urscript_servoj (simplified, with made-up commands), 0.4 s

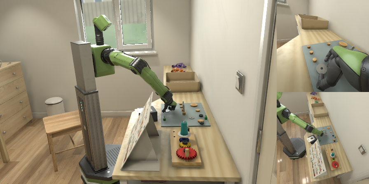R joints -53 92 84 32 97, 348 -459 14, -8 40 -91, 98 19 0, 29, tips 16 16 107, 16 78 107, 6 43 74, -10 40 66. Torso joints 664. Base. Camera -620 -1783 737, 46 83 -32, 86 -50 -6
servoj([-0.9298, 1.5976, 1.4630, 0.5537, 1.7002])
rq_move(177)
set_thumb([0.016, 0.016, 0.107])
set_index([0.016, 0.078, 0.107])
set_middle([0.006, 0.043, 0.074])
set_ring([-0.010, 0.040, 0.066])
set_torso([0.664])
set_base([0.000, 0.000, 0.0000])

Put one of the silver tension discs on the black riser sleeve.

servoj([-0.9242, 1.5664, 1.4995, 0.4828, 1.7172])
set_index([0.016, 0.078, 0.108])
set_base([0.000, 0.000, -0.0006])
